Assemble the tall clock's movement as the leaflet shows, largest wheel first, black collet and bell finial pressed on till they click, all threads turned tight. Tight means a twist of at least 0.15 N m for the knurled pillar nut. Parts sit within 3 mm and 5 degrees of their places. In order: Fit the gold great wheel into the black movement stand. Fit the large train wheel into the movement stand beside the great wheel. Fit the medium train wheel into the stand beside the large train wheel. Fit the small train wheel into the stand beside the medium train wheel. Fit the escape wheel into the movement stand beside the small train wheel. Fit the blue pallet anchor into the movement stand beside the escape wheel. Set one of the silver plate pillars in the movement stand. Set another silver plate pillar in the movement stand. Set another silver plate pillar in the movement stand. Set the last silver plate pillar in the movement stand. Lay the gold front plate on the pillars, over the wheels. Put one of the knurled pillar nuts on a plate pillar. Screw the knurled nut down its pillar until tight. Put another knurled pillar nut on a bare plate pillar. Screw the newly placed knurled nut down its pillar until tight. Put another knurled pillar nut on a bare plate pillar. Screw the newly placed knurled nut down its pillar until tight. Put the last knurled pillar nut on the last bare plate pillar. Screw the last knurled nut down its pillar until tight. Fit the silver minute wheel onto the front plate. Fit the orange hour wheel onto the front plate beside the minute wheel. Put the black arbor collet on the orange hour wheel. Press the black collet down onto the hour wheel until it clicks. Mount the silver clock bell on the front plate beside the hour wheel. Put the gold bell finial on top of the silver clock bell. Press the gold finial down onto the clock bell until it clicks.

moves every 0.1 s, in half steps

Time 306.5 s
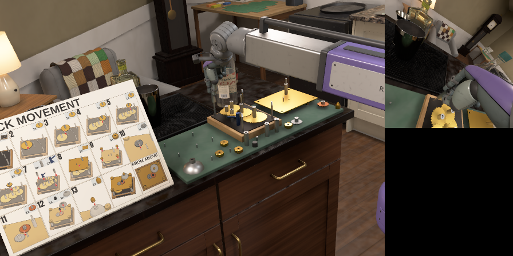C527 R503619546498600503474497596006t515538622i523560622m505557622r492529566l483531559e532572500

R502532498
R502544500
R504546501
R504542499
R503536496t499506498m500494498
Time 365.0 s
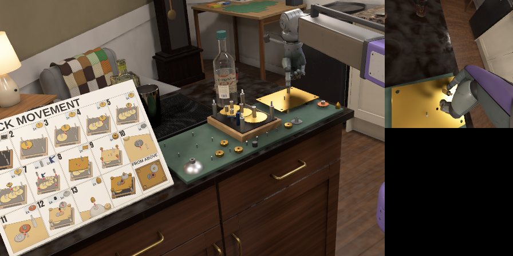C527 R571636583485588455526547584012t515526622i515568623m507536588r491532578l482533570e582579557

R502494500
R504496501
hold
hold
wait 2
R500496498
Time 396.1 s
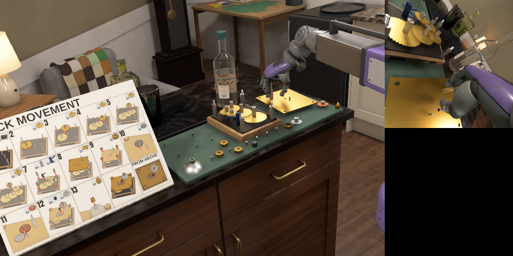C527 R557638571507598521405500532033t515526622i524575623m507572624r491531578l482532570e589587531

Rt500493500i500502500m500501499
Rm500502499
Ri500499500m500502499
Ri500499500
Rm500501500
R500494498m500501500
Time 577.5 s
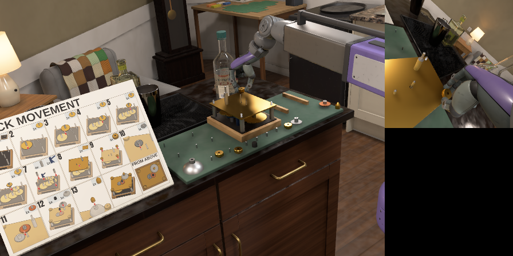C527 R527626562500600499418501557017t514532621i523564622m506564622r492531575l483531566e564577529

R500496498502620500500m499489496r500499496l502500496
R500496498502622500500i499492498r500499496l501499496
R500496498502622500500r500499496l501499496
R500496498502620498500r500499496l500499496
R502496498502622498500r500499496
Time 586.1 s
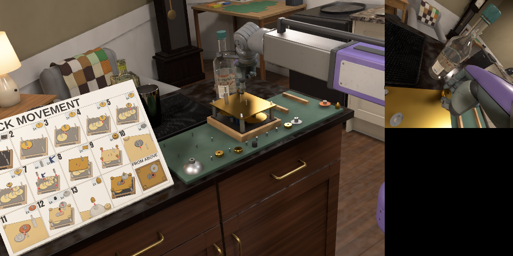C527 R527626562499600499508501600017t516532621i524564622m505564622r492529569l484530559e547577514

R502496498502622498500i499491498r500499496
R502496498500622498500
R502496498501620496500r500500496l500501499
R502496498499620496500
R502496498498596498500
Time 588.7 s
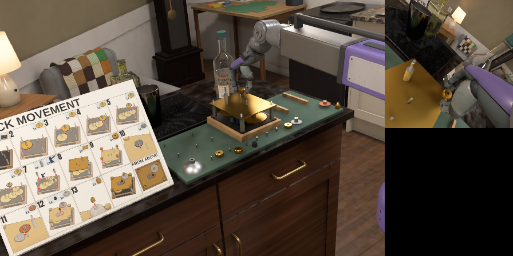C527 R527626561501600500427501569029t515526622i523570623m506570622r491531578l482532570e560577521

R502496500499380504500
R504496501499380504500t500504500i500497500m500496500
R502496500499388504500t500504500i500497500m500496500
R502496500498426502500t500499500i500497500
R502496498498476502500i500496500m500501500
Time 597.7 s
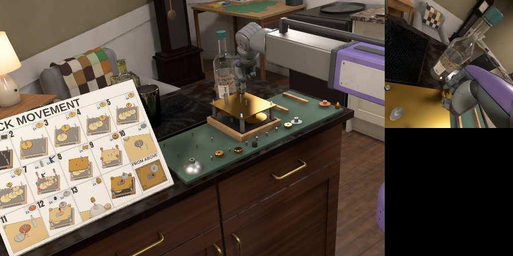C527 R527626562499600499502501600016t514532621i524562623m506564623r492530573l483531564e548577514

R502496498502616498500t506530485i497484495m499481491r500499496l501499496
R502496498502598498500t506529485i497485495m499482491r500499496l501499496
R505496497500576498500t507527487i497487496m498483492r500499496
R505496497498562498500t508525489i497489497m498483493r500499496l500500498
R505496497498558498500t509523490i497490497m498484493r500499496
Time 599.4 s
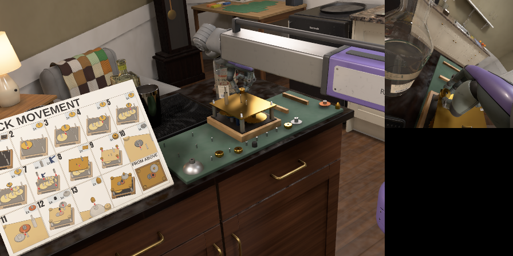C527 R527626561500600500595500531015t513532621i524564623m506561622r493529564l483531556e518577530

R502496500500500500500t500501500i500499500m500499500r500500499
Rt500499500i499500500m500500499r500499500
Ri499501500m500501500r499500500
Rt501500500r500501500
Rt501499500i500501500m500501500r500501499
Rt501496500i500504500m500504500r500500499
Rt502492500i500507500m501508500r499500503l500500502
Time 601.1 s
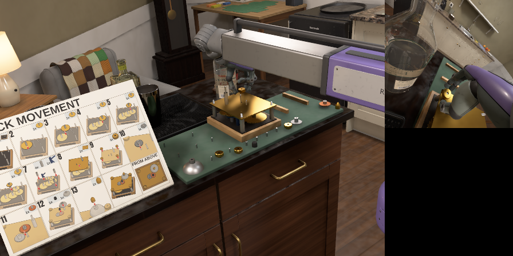C527 R527626562500600500589500546030t515525621i523569623m506571623r492531578l482533570e519577528

R505496497500404500500t500500501i501500500m499500500r500500499l500500501
R505496497500406500500t500498501i500502500m500500501
R504496499502436500500m500501501r500500501
R502496498502472502500
hold
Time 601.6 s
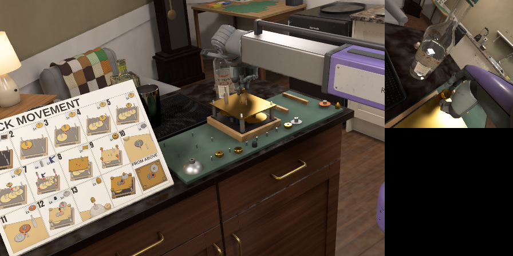C527 R527626562500600500553500585030t515525622i523570623m506570623r492531578l482532570e532577517

Rt500502500i500499500m500498500
Rt500506500i500496500m500494500
Ri500496500
R502498498t500505500i500495500m500494500
Rt500505500i500495500m500499500
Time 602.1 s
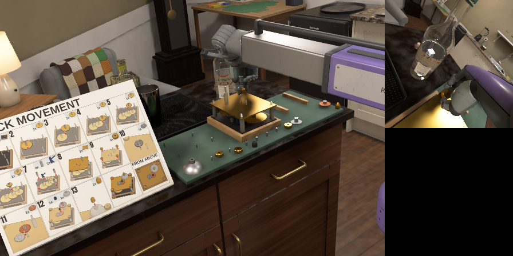C527 R527626562500600500553500585020t515530622i524566623m506565624r492531578l482532570e532577517

Rt500500499i500495500
Rt501515494i499493498m500490496r500500498l501500499
Rt504530486i498486496m499482492r500499496l501499496
Rt504532485i498485495m499482492l502499496
Rr500499496l502499496
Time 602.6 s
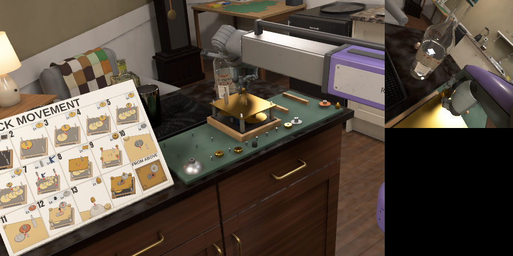C527 R527626562500600500553500585016t514532621i524563623m506563623r492530575l483531566e532577517

Rt506534482i497483494m499480490r500499496l502500496
Rt505530486i497486496m499482492r500499496l501499496
R502498498500502500500r500499496l501499496
R502498498500516500500t506534482i497483494m499480490r500499496l500499496
R502498498500536500500t507537479i497481494m499478489r500499496
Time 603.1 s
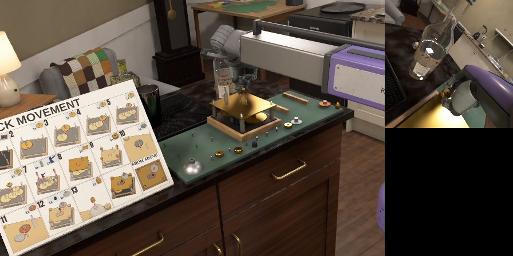C527 R527626562500600500562500579015t514533621i525563623m505562623r492529569l483530559e529577518

R502498498500548500500t508540475i496479492m499477487r500499496l500500498
R502496500500550500500i495478492m500478488r500500496
R502496500500550500500r500500496l501501499
R502498500500552500500t512539476l500501499
R504496501500552500500
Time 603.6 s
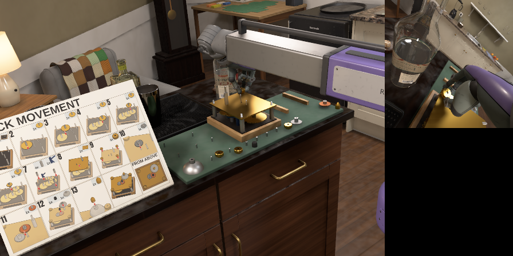C527 R527626561500600500587500549012t509535620i526563623m504560622r492528565l483531557e522577524

R504496501500548500500t515538476i495477491r500500497
R502496500500534500500i494476491m501481490
hold
Rt518537476i493476490
Rt518537477m502485492
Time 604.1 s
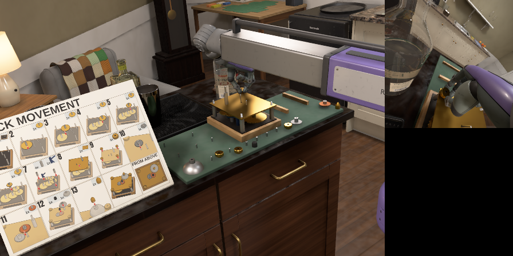C527 R527626561500600500595500532006t509537619i522565623m504551618r492528564l483531556e518577529

R501496506i499472489m502493496
Rt510521490i497484495m501497498r500500499
Rt500502499i499498500m499500500r500500499
Rt499499500i499500500m498501500r499500500
Rt500499500i499500500m499501500r499500500
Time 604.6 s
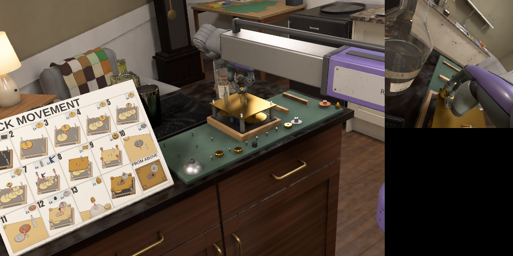C527 R527626561500600500595500532010t508535620i522567623m503553619r492528564l483531557e518577529

Ri499500500m500501500r500500499
Rt501500500i499501500m500501500r500500499
Rt501496499i499504499m499505500
Rt504489500i501508499m500514502r500500504l500500506
Rt507486501m501519503r499502509l500500505
Rt505492502i502503500m504518503l500501509
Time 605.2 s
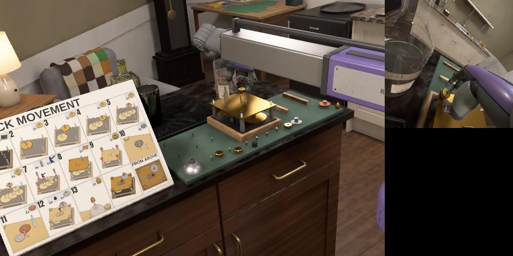C527 R527626562500600500595500532030t512525620i522575622m503567621r492529569l482531561e518577530

Rt503498502i501499501m503506502r500501504l500501504
Ri501498501m502499501r500501504l500501505
Ri501497500r500501503l500501502
Rr500501503l500501502
Ri500498500r500501502l500501502
R502494498l500500504
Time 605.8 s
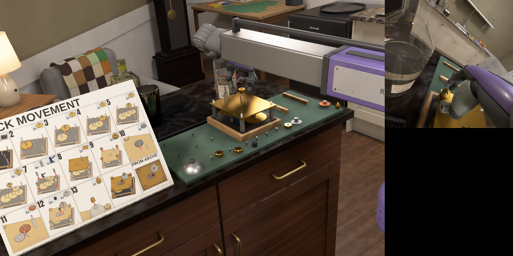C527 R527626562500600500595500532034t515523622i524572623m506572623r492531577l482532567e518577530

R502478498
R503458496500498500500l500500502
R500438490498496500500
R497426479498492500500i500501500m500501500
R494440475498480500500
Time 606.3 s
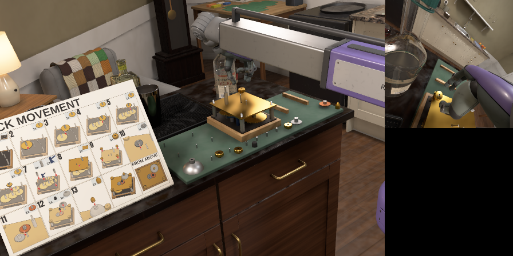C527 R526615560500600500594500534034t515523622i524572623m506572623r492532578l482532570e518568528

R492466472498468500500
R491486470498462498500
R491490466498462498500
R490492462496460497500
R488496460496460497500
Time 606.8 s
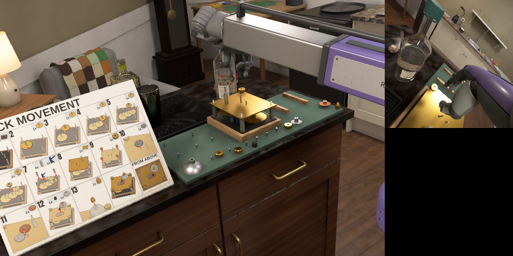C527 R524610553502600498579500561034t515523622i524572623m506572623r492532578l482532570e520564515

R487498457496460497500
R487496455498460498500
R487496455498460500500
R487498455498462500500
R487498457496462497500
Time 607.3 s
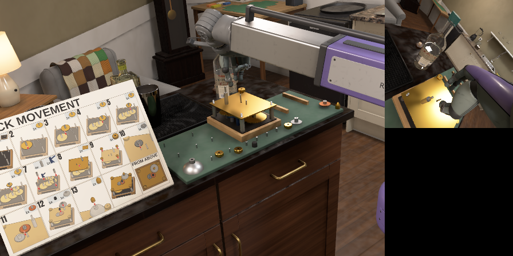C527 R520610542505600497553500585034t515523622i524572623m506572623r492532578l482532570e524564500

R487498457496460497500
R487498455498460498500
R487498455500460498500
R489498456501462496500
R487498455501462496500
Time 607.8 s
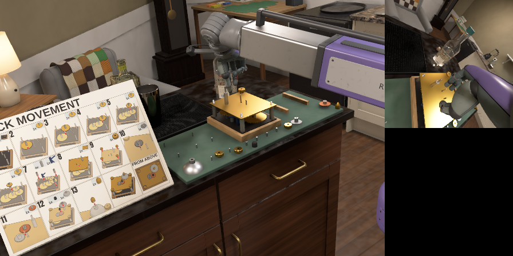C527 R516610531510599498521499598034t515523622i524572623m506572623r492532578l482532570e528564487

R487498455498460498500
R487498457498460498500
R489498458500460498500
R487500457500462498500
R489504458501460496500
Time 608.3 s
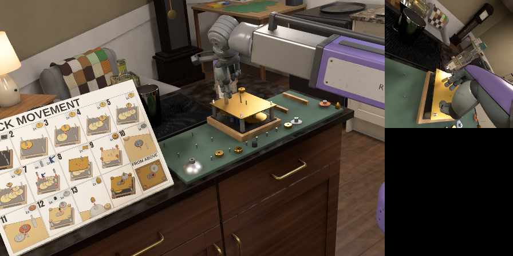C527 R512611520513599502486499599034t515523622i524572623m506572623r492532578l482532570e533565476

R488506460499460496500
R489514458498462498500
R487520455500464498500
R487530453502466498500
R486540451500468498500
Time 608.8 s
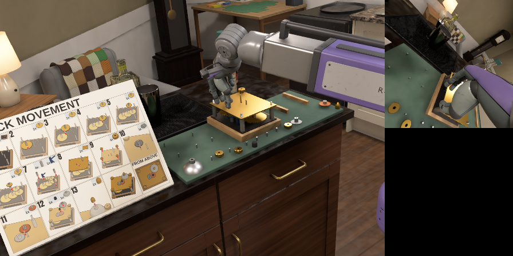C527 R509615510515599508455500589034t515523622i524572623m506572623r492532578l482532570e537569467

R489546456500470498500
R489550458500470498500
R489550458502470500500
R489550458502470500500
R488550460500472498500
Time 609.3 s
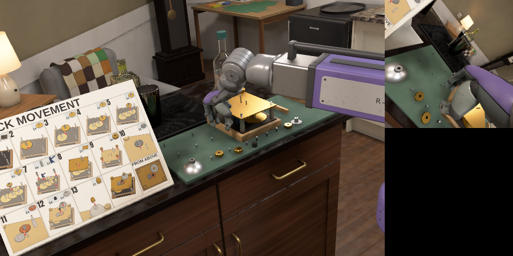C527 R505628499514598513433500574034t515523622i524572623m506572623r492532578l482532570e540580460

R490548462500474498500
R491538470500478500500
R496526477500484500500
R498514488500490500500
R501508492500494500500
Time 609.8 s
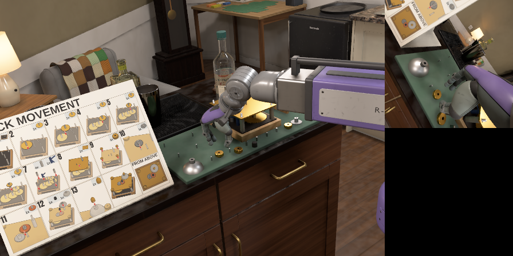C527 R503637492513598516421500562034t515523622i524572623m506572623r492532578l482532570e541587456

hold
R502500498
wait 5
R502500500
hold
hold
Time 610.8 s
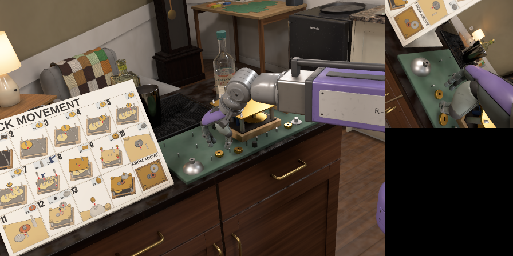C527 R503638492513598516421500561034t515523622i524572623m506572623r492532578l482532570e541587456

hold
R498514500500498500500
R494528499
R496530499
R500524500
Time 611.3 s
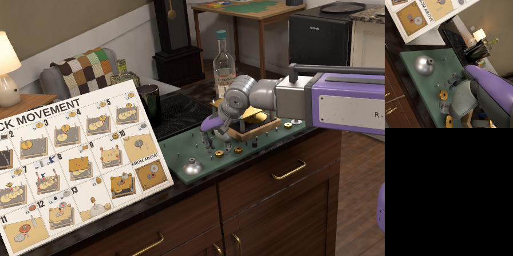C527 R502643492513598516420501560034t515523622i524572623m506572623r492532578l482532570e541591456

R502514500
R502508500
hold
R502502498
hold
Ri500499500
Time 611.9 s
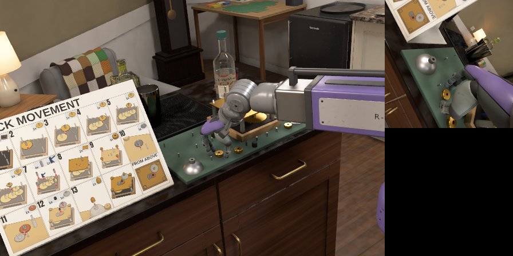C527 R501644492512598516420500560034t515523622i523572623m506572623r492532578l482532570e541593456

hold
hold
R502502500
R502504500i501499499
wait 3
Rt500502500i500501500m500498500
Rt500505500i500498501m500495500
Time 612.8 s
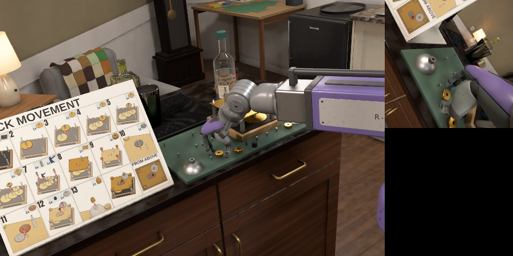C527 R501645492512598516420500560033t515524622i524572622m506571623r492532578l482532570e541593456

Rm500495500
Rt500505500i500497500m500495500
Rt500504500i500494500m500495500
Rt500504500i500492500m500495500
Rt500501500m500495500
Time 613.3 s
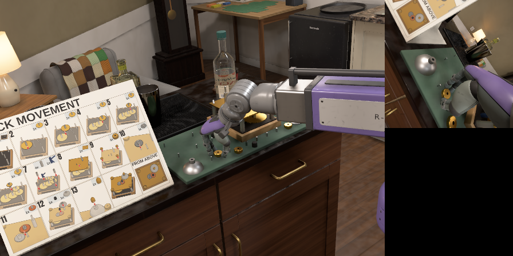C527 R501644492512598516420500560023t515529622i523569624m506564623r492532578l482532570e541593456

Rt500499500i500489499m500500499
Ri500490498m500500499
hold
Rt501506498i500498499m500496499
Rt501511497i499497500m500494499r500499496l501500498
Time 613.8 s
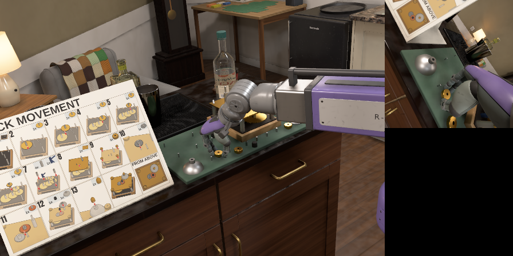C527 R501645492512598516420500560019t515529622i524563623m506563623r492532578l482532570e541593456

Rt502513496i499495499m500494498l502499496
Rr500499496
Ri499494499r500499496l502499496
Rr500499496l501499496
Rr500499496l501499496
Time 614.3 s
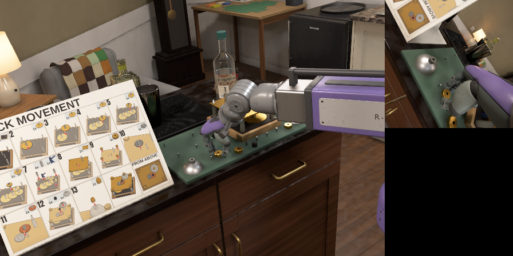C527 R501645492512598516420500560018t515530622i524563623m506562623r492530572l483530563e541593456

Rr500499496l501499496
R503492505t501510497r500499496
R503470509r500499496l500500498
R502444525t501509497i500496499r500499496l500501498
R503424545502502500500t501508498i500497499m500496499r500500496
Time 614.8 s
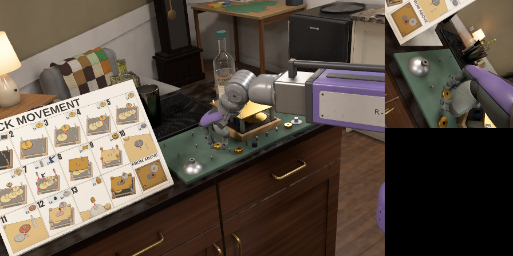C527 R501638495513598516420500561018t515530622i524563623m507562622r492528567l483530558e540589458

R503418567502504500500
R503418582500506500500l501501501
R501434593500508500500t501509497i499496499r499501498
R501456606500510500500t501510497m499495498l501500500
R501476614502510500500t501511497i499495499r500500497
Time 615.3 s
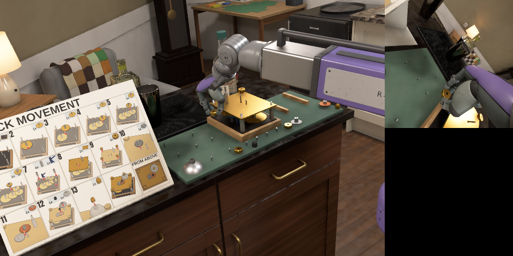C527 R501622518514598515424501565018t515530622i524563623m506562623r492529565l483531557e537575476

R503492616502510500500
R504498610502510498500i499494499
R503500602502510498500
R503500580502508500500
R503502553
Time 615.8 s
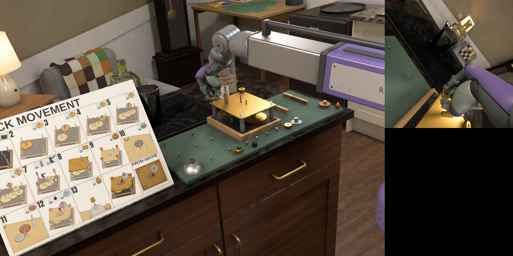C527 R502622543515598514430501571017t515530622i524563623m506562623r492529564l483531557e533574499

R503502529
R502502512t501507498i499497499m500496498l500500501
R501500506r499500499
Rl500500502
R502498500500502500500t500508498m500497499
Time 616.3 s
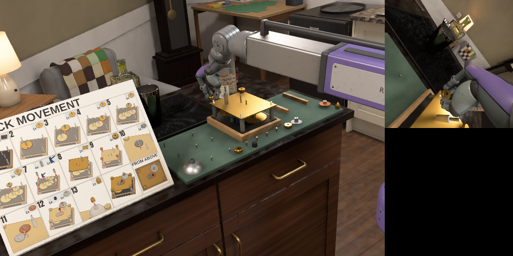C527 R501622546515598515430500571018t515530622i524563623m506562622r492529565l483530557e533574503

hold
hold
hold
hold
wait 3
R504502499
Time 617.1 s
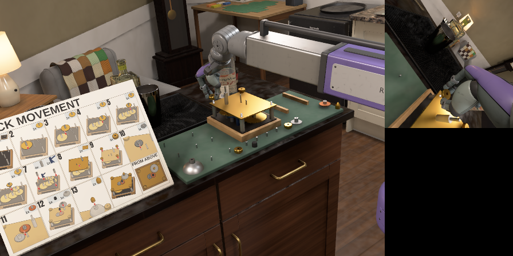C527 R501623546515598514430500572018t515530622i524563623m506562622r492529565l483530557e533574503

R504508499
R504512499
R502512498500500502500
R502508498
hold
